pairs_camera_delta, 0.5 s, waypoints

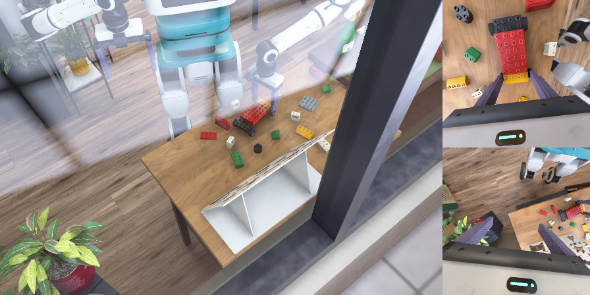R -279 -242 1241, 5 59 81, 98 -17 6, 128. L 168 -175 1570, 5 59 80, -75 -51 42, 78. Base. Camera 1215, -5 -59 -81

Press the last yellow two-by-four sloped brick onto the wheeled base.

R: position x=+0 y=+0 z=+0 | L: position x=+31 y=-10 z=-59 rotation rx=+0.0 ry=-0.1 rz=+0.0 | base forward=+0 left=+0 turn_left=+0.0
